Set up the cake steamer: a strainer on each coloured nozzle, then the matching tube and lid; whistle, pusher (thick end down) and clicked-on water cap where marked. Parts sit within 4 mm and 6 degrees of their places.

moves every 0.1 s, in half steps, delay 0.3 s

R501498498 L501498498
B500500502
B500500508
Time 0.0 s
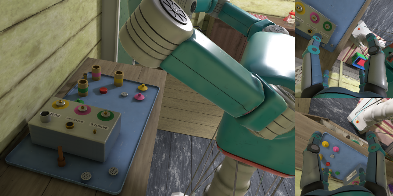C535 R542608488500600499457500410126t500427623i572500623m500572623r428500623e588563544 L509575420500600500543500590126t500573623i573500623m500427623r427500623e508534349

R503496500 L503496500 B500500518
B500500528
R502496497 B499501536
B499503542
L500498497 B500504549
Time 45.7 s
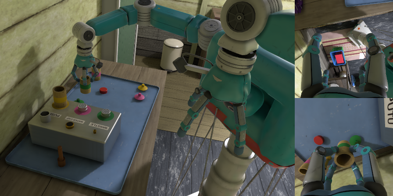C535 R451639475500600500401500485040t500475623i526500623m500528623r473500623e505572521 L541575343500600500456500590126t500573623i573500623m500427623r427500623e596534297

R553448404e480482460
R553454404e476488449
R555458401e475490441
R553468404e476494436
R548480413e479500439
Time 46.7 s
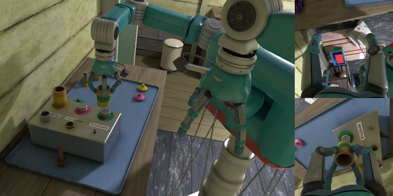C535 R478621426500600500401500485040t500475623i526500623m500528623r473500623e495568496 L541575343500600500456500590126t500573623i573500623m500427623r427500623e596534298

hold
hold
hold
R503504502
R505512504
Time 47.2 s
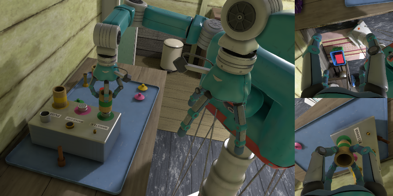C535 R478622424500600500401500486040t500475623i526500623m500528623r473500623e495568495 L541575343500600500456500590126t500573623i573500623m500427623r427500623e596534298

R503514502
R502510501
R503512500
R503516500
R502518501
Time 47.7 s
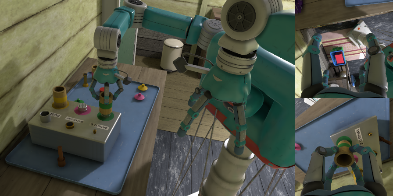C535 R479625425500600500401500486040t500475623i526500623m500528623r473500623e495570495 L541575343500600500456500590126t500573623i573500623m500427623r427500623e596534298

R502516501
R502510501
R502506501
R502502501
hold
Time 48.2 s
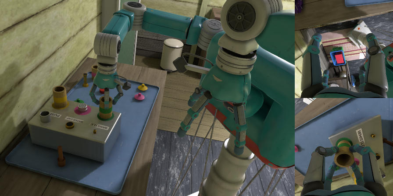C535 R479629425500600500401500485040t500475623i526500623m500528623r473500623e494572495 L541575343500600500456500590126t500573623i573500623m500427623r427500623e596534298

hold
R502498501t500506498i492500498m500492498r509500498
R502496501t500499500i499500500m500499500r501500500
Rt500498500i501500500m500501500r499500500
Rt500497500i503500500m500502500r497500500
R503494500t500497500i504500500m500504500r497500500
R503490500t500492500i508500500m500508500r492500500
R502470501t500488500i511500500m500511500r490500500
R500454507m500507500r491500500
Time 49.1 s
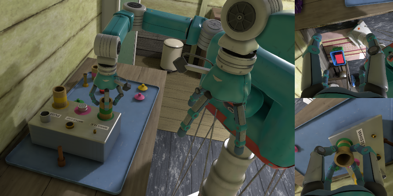C535 R479630425500600500401500486047t500471623i529500623m500531623r470500623e494572496 L541575343500600500456500590126t500573623i573500623m500427623r427500623e596534298

R495454526
R489464552
R481480581
R475496606
R471508621
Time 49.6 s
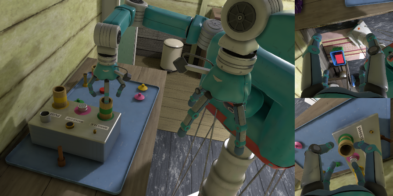C535 R477621430500600500401500486067t500459623i540500623m500540623r460500623e496568501 L541575343500600500456500590126t500573623i573500623m500427623r427500623e596534298

R470514625e551486589
R470522625e550486576
R470526625
R469530624500500500500
R469530624
